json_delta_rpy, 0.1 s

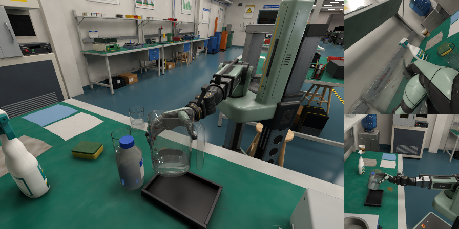R 560 488 985, 33 94 -8, 94 -34 -4, 96, tips 14 -14 122, 20 107 122, 3 103 126, -13 101 122. Camera 651 840 1242, -23 -85 -47, -97 26 1

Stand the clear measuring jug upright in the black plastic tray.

{"arm": {"position": {"x": -1.0, "y": 2.6, "z": -4.3}, "rotation": {"roll": -1.8, "pitch": 0.8, "yaw": -2.7}, "grip": 0.93}}
